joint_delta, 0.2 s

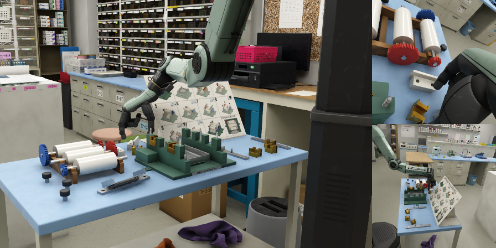R joints 44 25 65 36 -81 -78, 563 -303 73, -1 1 -100, 87 50 -1, 45, tips 19 13 149, 20 102 150, 8 52 90, -13 48 79. Torso joints 834. Base. Camera -135 867 420, 39 -89 -22, -92 -40 2

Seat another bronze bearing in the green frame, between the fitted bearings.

R501496495502514491487t500509500i500489500m500499500r500500500 B500500500
